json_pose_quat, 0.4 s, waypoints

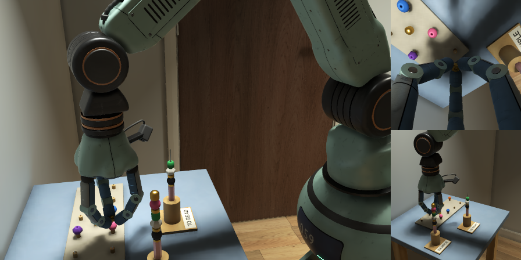R 460 10 78, 1 -1 -100, -10 100 -1, 7, tips 0 -12 146, 10 6 146, -10 6 146. Camera 515 535 434, -33 -87 -38, -93 36 0
{"arm": {"position": [0.460, 0.010, 0.078], "rotation": [0.004, -0.048, 0.999, -0.005], "gripper": 0.007, "thumb": [0.000, -0.012, 0.146], "index": [0.010, 0.006, 0.146], "middle": [-0.010, 0.006, 0.146]}}

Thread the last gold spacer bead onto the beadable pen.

{"arm": {"position": [0.422, -0.008, 0.156], "rotation": [0.003, -0.008, 1.000, -0.003], "gripper": 0.000, "thumb": [0.000, -0.007, 0.144], "index": [0.004, 0.002, 0.143], "middle": [-0.004, 0.002, 0.143]}}
